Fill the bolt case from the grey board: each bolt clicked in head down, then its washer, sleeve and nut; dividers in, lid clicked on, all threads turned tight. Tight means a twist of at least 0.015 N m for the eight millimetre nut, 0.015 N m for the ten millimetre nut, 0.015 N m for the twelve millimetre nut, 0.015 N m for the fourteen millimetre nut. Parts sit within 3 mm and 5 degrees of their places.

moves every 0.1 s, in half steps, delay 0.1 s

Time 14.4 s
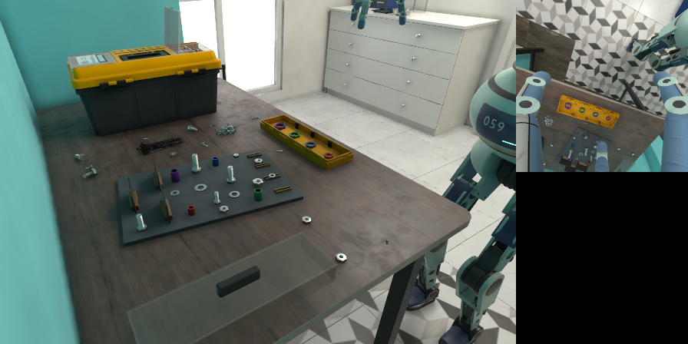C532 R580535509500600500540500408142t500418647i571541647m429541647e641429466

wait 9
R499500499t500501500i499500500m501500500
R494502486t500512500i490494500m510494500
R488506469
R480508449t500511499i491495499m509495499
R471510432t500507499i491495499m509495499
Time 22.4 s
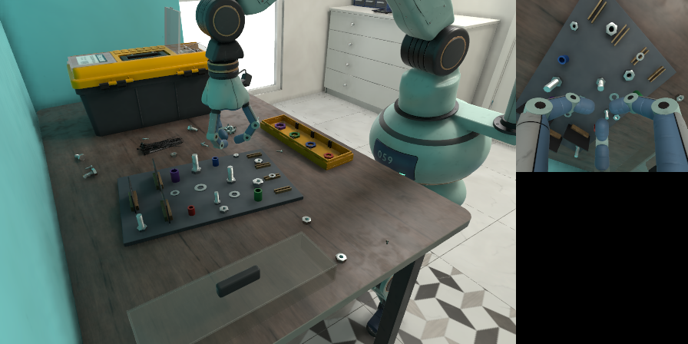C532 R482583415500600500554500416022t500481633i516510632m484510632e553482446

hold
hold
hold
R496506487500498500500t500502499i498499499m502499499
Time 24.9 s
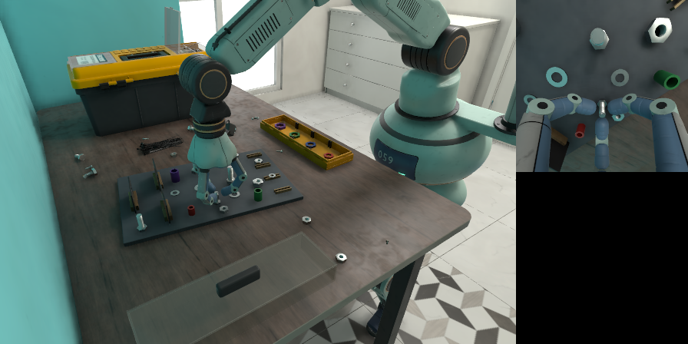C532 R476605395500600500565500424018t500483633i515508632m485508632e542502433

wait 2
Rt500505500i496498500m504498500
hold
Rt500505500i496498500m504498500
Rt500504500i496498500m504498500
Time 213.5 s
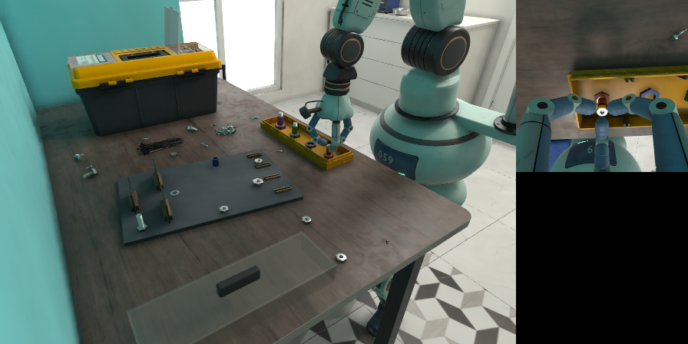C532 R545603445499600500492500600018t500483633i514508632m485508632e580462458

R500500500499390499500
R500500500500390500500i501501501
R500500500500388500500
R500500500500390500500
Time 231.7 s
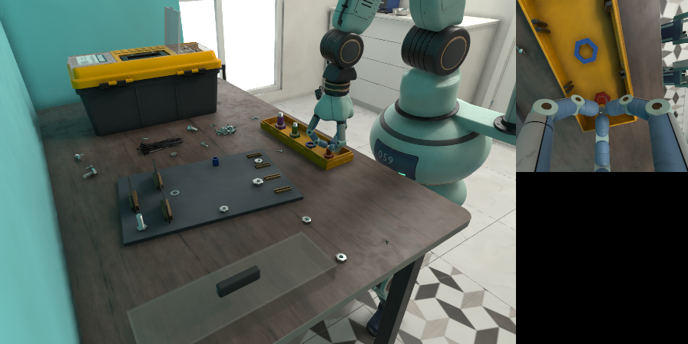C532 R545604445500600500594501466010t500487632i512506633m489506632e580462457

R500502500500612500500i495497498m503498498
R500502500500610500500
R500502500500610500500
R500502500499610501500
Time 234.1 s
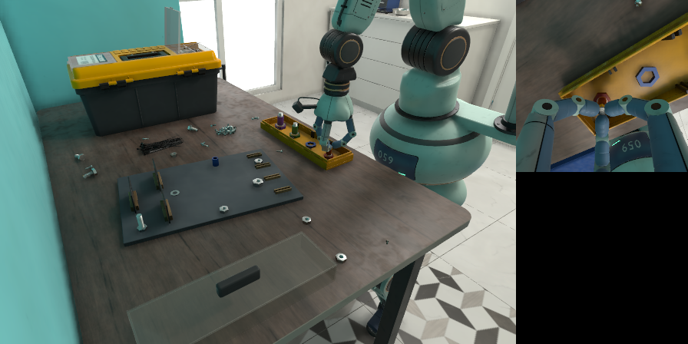C532 R545604445500600501566500575009t500487632i511506633m489506632e579462457

R500502500500562500500
R500502500500522500500
R500502500500504500500
hold
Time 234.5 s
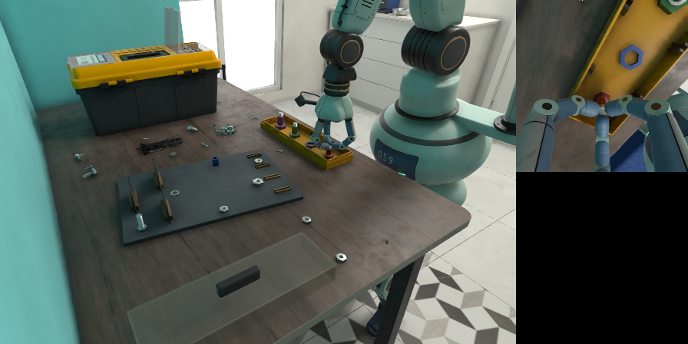C532 R545604445500600501585500553009t500487632i511506633m489506632e579462457

hold
R500502500500496500500t500505497i493495495m507495494
R500502500500494500500t500502499i497498498m503498498
R500502500500494500500t500499500i501500500m499501500
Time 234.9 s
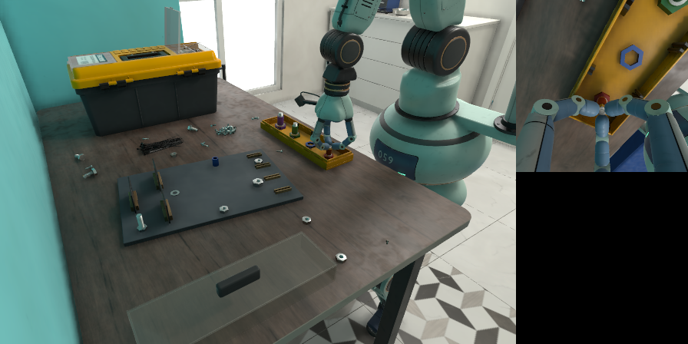C532 R545604445500600500584500554009t500487632i511506633m489506632e579462457

R500502500500488500500t500497500i503502500m497502500
R500502500500450500500t500495500i504502500m496502500
R500502500500410500500t500496500
R500500500500392500500
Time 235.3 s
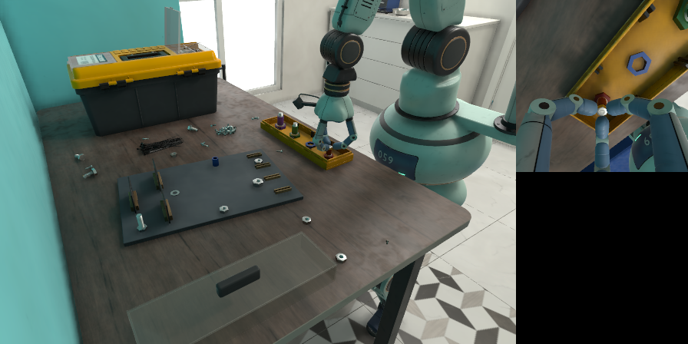C532 R545604445499600500559500581017t500483632i514508633m486508632e579463457

R500500500501390499500i501501500
R500500500501392499500
R500500500500390500500
R500500500499390499500
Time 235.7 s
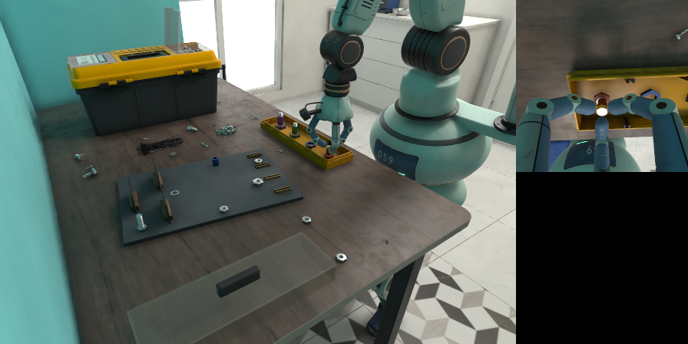C532 R545604445499600501491499600019t500482632i515509633m485508632e579463457

R500500500500390500500
R500500500500388500500
R500500500501388499500
R500500500501390499500
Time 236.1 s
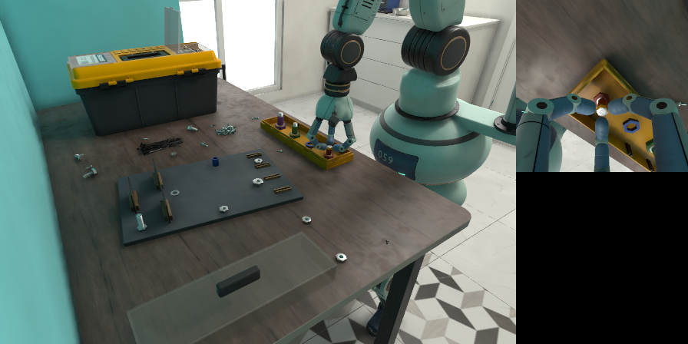C532 R545604445499600501415499552019t500482632i515509633m485508632e579463457

R500500500500390500500
R500500500499390499500
R500500500501388499500
R500500500501388499500
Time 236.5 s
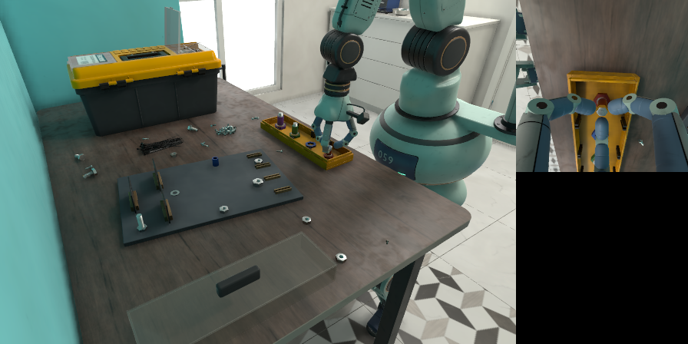C532 R545604445499600500402499482019t500482632i515509633m485508632e579463457

R500500500500390500500
R500500500500392500500
R500500500501390499500
R500500500501390499500
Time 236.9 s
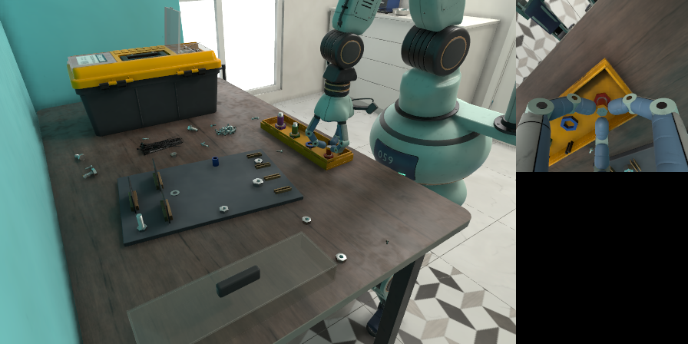C532 R545604445499600501456500410019t500482632i515509633m485508632e579463457

R500500500500390500500
R500500500500388500500
R500500500501388499500
R500500500501390499500
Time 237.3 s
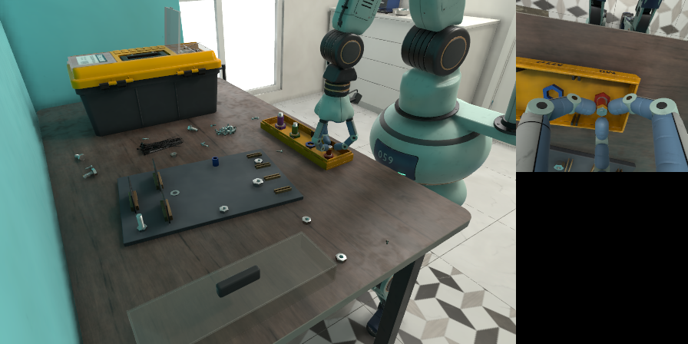C532 R545604445499600501538501407019t500482632i515509633m485508632e579463457

R500500500500392500500
R500500500500390500500
R500500500500388500500
R500500500501388499500
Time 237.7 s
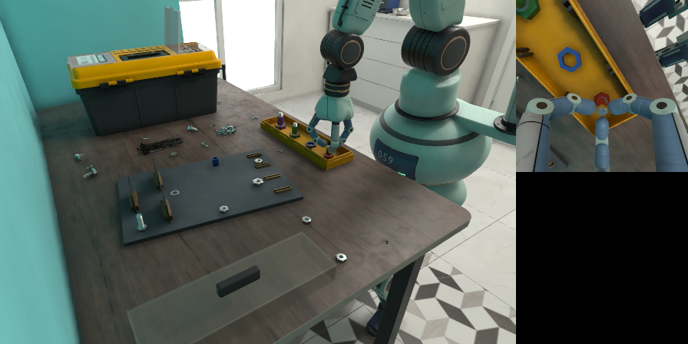C532 R545604445499600500593501465019t500482632i515509633m485508632e579463457

R500500500501398499500
R500500500500438500500
R500500500500476500500
hold
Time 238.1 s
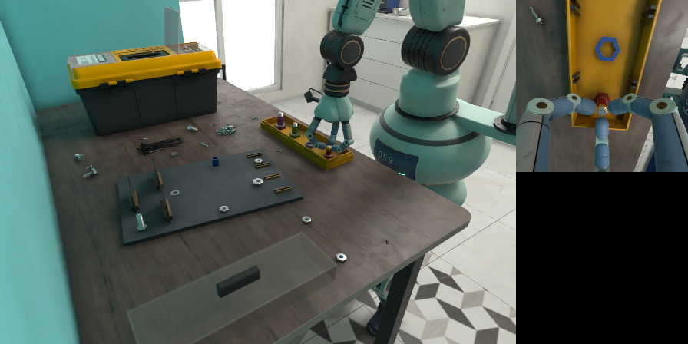C532 R545604445499600501599501514019t500482632i515509633m485508632e579463457

hold
R500500500500504500500t500505500i495497500m504498500
R500500500500506500500
Rt500505500m504498500
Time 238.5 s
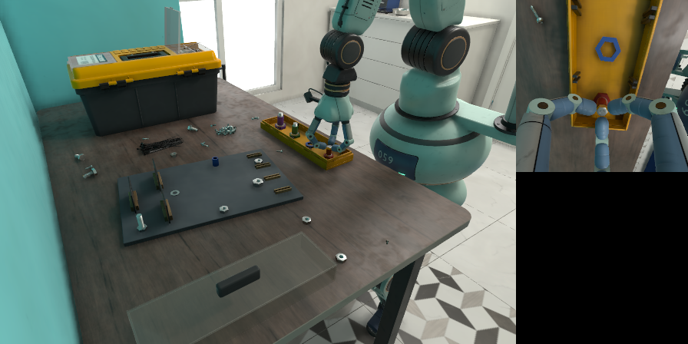C532 R545604445499600501599500512015t500485632i513508633m487508632e579463457

R500500500500512500500t500504500i495497499m504498500
R500500500499550501500t500499500i500500499m504498500
R500500500499588501500t500500499i498499498m501499499
R500502500500606500500t500503498i495497496m504497496
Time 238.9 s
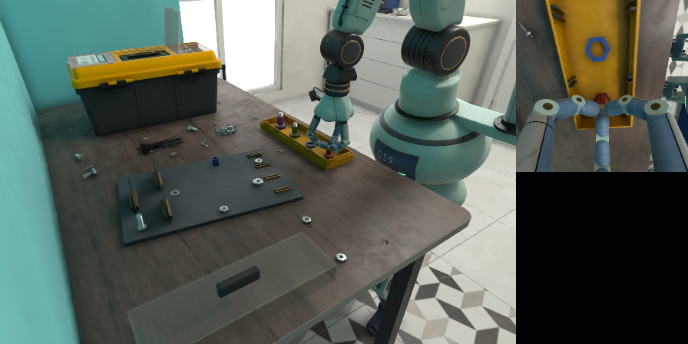C532 R545604445499600500599501486009t500487633i511506633m490506633e579462457

R500502500500608500500
R500502500500610500500
R500502500499610501500
R500502500499612501500
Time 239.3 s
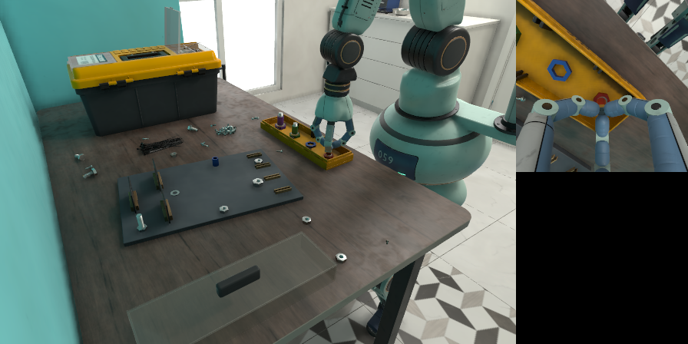C532 R545604445499600500548501412009t500487632i511506632m490506632e579462457

R500502500500610500500t500503498i494497497m504497497
R500502500500610500500
R500502500500610500500t500505497i491498495m505495495
R500502500500610500500m506493495
